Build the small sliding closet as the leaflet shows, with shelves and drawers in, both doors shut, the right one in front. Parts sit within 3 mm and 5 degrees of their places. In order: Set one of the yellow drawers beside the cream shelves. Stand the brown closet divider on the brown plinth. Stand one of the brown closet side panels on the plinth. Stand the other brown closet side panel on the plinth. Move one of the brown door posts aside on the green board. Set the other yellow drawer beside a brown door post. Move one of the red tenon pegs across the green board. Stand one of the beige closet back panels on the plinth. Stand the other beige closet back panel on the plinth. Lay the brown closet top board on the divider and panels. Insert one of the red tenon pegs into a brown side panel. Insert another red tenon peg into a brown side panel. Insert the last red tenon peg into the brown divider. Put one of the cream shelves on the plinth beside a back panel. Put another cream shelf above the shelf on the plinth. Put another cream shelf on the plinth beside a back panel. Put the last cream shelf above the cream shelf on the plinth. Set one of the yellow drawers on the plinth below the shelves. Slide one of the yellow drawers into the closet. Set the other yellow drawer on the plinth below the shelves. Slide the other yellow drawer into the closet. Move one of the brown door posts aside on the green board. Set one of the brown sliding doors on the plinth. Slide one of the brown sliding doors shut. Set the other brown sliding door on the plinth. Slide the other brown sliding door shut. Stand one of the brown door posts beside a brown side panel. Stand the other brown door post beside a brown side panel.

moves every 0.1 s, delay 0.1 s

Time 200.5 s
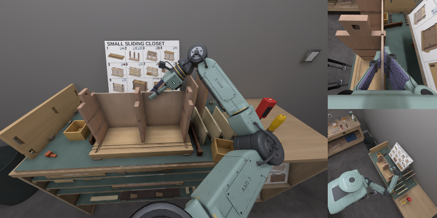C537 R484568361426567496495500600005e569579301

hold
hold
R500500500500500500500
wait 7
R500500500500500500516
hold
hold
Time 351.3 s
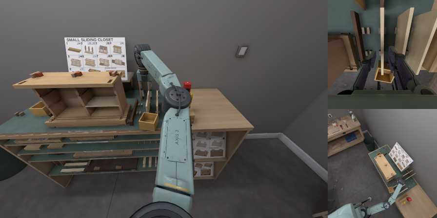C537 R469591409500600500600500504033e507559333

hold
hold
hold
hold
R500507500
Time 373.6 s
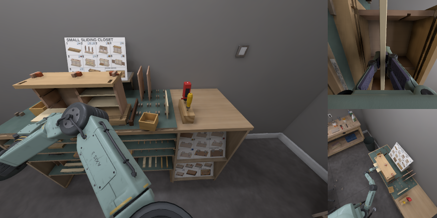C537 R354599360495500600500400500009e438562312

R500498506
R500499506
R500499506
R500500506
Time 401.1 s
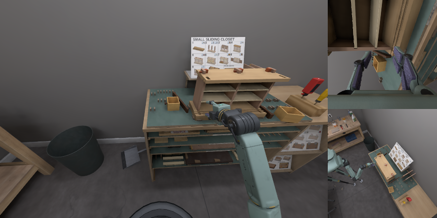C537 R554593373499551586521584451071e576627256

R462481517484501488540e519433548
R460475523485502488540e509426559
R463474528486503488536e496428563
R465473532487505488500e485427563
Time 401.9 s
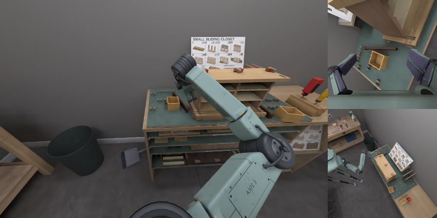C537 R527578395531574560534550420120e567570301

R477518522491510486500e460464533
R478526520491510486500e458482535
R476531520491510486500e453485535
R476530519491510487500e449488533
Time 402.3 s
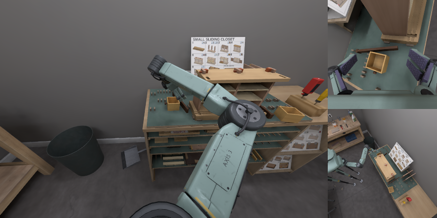C537 R518587404554572543529531410120e548559316

R477528518492510487500
R477530518491510486500
R476531518491510486500e436512530
R476530519491510486500e428514526
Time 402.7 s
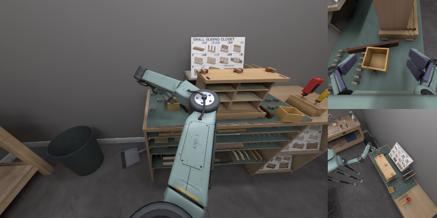C537 R506600413575562521518512402120e523560330

R477527518492509487500e426518520
R479526516493508489500e427528515
R484521513495506491500e438529508
R489515509496504493500e452527502
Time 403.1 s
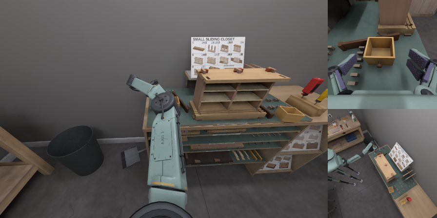C537 R498608419585552506507501400120e493570336

R495508504
hold
hold
R501502501
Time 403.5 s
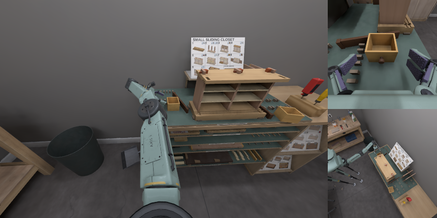C537 R498610419586550505506500400120e486574336

hold
hold
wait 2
R506504501
R513508501
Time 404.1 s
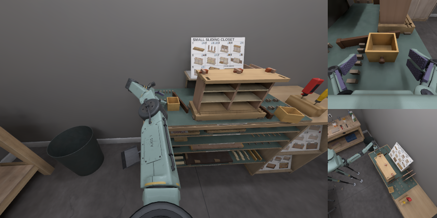C537 R498611420586550506507500400120e487574336

R521513502500501500500
R525515503
R522514502
R517510501
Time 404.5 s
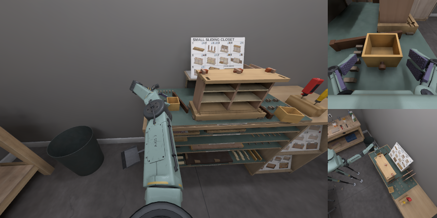C537 R507616421586550505506500400120e494576337

R510505500
R506503500500500499500
R503501501
R501501501500500500500
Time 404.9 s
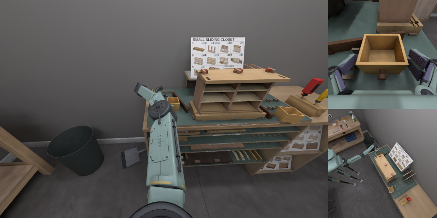C537 R511618421587549505506500400120e496577337

R500500500
R500500500500500500460
R500500500500500500460
R500500500500500500460
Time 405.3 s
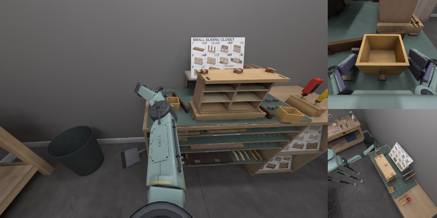C537 R511618421587550505506500400115e496577337

R500500500500500500460
R500499500500500500460
R500500500500500500460
R500500500500500500490
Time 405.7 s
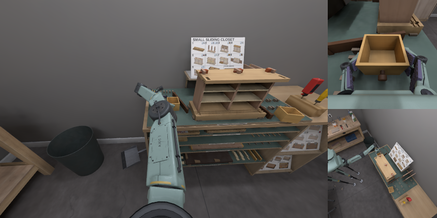C537 R511618421587550505506500400093e496577337

R500500500500500500490
R500500500500500500490
hold
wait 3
R493493499
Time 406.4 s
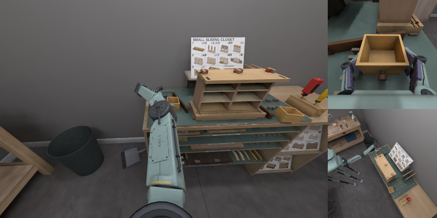C537 R511618421587550505506500400092e496577337

R486484497500498501500
R486468493499492504500
R493456488497487507500
R498447485496485508500
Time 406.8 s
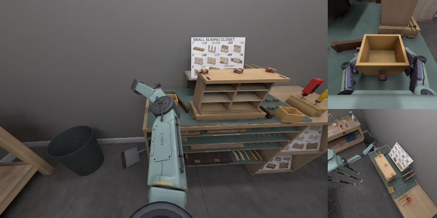C537 R506604417582555515520498402092e505565335

R498447485496484508500
R497448485496484508500
R498447485496484509500
R498447485497483509500
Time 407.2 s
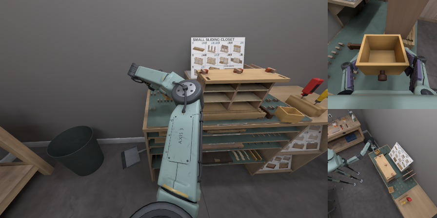C537 R505584412571564529540497408092e520547325

R498448484497483509500
R501454482497483508500e531484475
R506462481497482508500e536495477
R513476479497483508500e543507479
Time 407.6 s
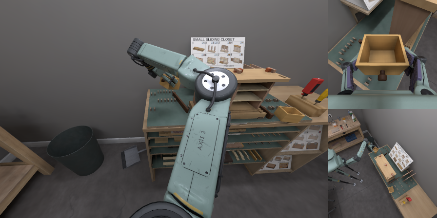C537 R505564404553573543562500422092e534539315

R520484475498483508500e550512475
R527498472499483507500e554517469
R532508470499483507500
R535515467499482508500
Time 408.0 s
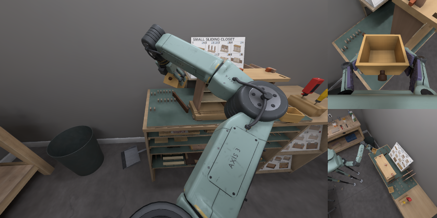C537 R517563391530579554582508443092e557545301

R537518466500482508500
R539520465500482507500e548537446
R540522465500482507500e541540445
R538520466500483508500e533546449
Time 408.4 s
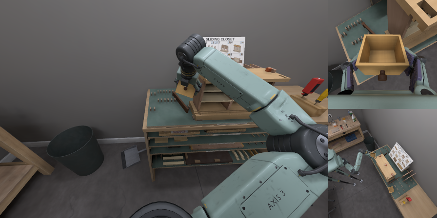C537 R531570378510580559592516464092e577561279

R538521467501483507500e526552452
R539523470505485504500
R540525476510487500500
R538530493513491495500
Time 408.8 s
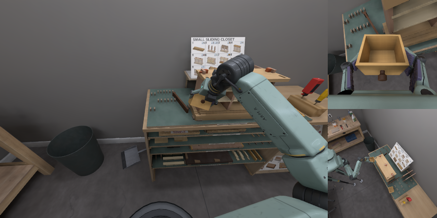C537 R550581365491573567597522489092e586584258

R534536510513493492500
R531541520514494490500
R531541522515494489500
R530539522514495489500
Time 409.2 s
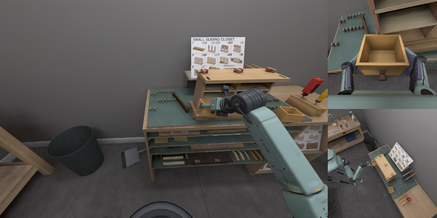C537 R563597373494559580600509501092e584606249

R526535520513496490500
R517525517509497493500
R509514513505499497500
R504507509
